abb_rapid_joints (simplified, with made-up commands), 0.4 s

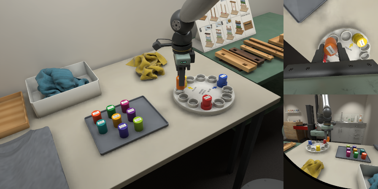R joints 51 28 -12 110 8 42 -38, 274 -420 885, 0 0 -100, -50 -86 0, 33. Torso joints 482. Base. Camera 715 156 1361, -34 -73 -60, -87 48 -9
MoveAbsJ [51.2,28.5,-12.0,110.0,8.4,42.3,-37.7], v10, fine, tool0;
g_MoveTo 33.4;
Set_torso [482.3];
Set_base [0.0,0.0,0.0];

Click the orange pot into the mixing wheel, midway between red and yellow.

MoveAbsJ [53.0,29.3,-11.9,111.5,8.7,40.0,-39.9], v60, fine, tool0;
g_MoveTo 0.0;
Set_base [-0.1,0.0,0.0];
